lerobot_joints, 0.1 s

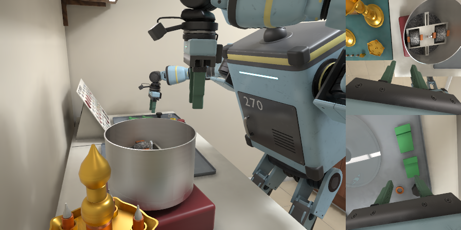R joints 142 111 -121 69 86 -76 -30, 224 -790 853, 12 -2 -99, -16 -99 1, 57. L joints 145 35 -100 94 -65 96 -144, 493 177 1147, 0 0 -100, -37 -93 0, 40. Torso joints 431. Base. Camera 753 607 1261, -42 -86 -28, -90 43 2
{"right_j1.pos": 141.8, "right_j2.pos": 110.9, "right_j3.pos": -121.2, "right_j4.pos": 69.4, "right_j5.pos": 85.8, "right_j6.pos": -75.9, "right_j7.pos": -29.6, "right_grip.pos": 52, "left_j1.pos": 144.5, "left_j2.pos": 35.4, "left_j3.pos": -99.9, "left_j4.pos": 93.8, "left_j5.pos": -64.9, "left_j6.pos": 96.4, "left_j7.pos": -144.3, "left_grip.pos": 37, "t1.pos": 430.7, "forward.pos": 0.0, "left.pos": 0.0, "turn_left.pos": 0.0}

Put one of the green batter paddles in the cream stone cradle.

{"right_j1.pos": 141.8, "right_j2.pos": 110.9, "right_j3.pos": -121.2, "right_j4.pos": 69.6, "right_j5.pos": 85.7, "right_j6.pos": -75.9, "right_j7.pos": -29.4, "right_grip.pos": 52, "left_j1.pos": 144.5, "left_j2.pos": 35.5, "left_j3.pos": -99.9, "left_j4.pos": 93.7, "left_j5.pos": -64.9, "left_j6.pos": 96.4, "left_j7.pos": -144.4, "left_grip.pos": 37, "t1.pos": 430.8, "forward.pos": -3.4, "left.pos": -23.2, "turn_left.pos": 0.5}
